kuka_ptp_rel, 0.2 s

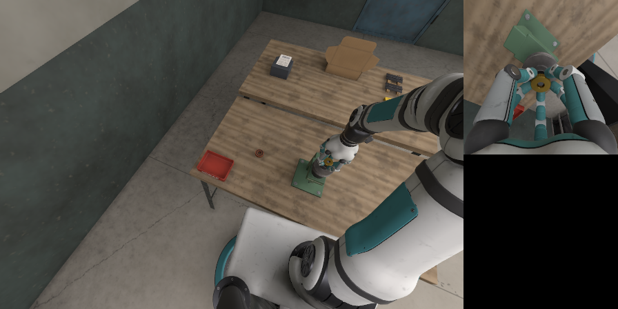R joints 5 15 127 0 38 -165, 467 -36 247, 0 0 -100, -94 34 0, 33, tips 0 -24 148, 23 -7 148, 14 19 148, -15 20 148, -23 -8 148. Torso joints 755. Camera 4 209 924, 47 16 -87, 33 -94 0

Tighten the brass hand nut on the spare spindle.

PTP_REL {A1 -0.06, A2 -0.10, A3 0.17, A4 -0.03, A5 -0.04, A6 1.00}
GRIP(16.0)
SET_thumb({thumb_x 0.0, thumb_y 7.0, thumb_z -4.9})
SET_index({index_x -10.1, index_y 3.1, index_z -6.6})
SET_middle({middle_x -6.1, middle_y -9.3, middle_z -6.4})
SET_ring({ring_x 5.7, ring_y -8.0, ring_z -6.6})
SET_little({little_x 10.7, little_y 4.2, little_z -7.0})
